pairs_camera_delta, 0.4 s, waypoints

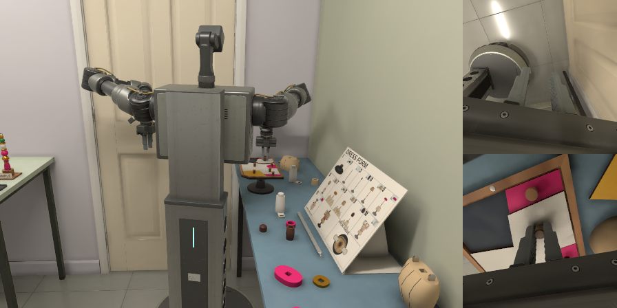R 189 23 1915, -2 95 30, 100 4 -4, 13. L -432 -39 1769, -2 95 30, 39 -27 88, 30. Base. Camera 627, 2 -95 -30

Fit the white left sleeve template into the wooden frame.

R: position x=+0 y=+6 z=+1 grip=-13 | base forward=+0 left=+0 turn_left=+0.0
